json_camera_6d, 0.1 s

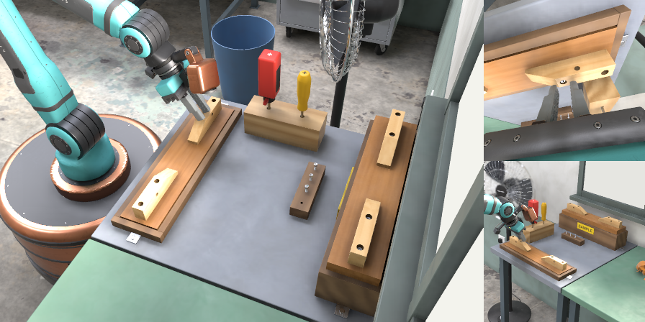R -97 -120 1102, 51 71 48, 40 -69 60, 20. Camera 800, -3 -68 -73
{"arm": {"position": [-0.097, -0.120, 1.102], "rotation": [-0.763, 0.117, 0.636, 0.395, -0.694, 0.601], "gripper": 0.020}}

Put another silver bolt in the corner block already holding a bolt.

{"arm": {"position": [-0.089, -0.124, 1.086], "rotation": [-0.762, 0.117, 0.636, 0.395, -0.694, 0.601], "gripper": 0.020}}
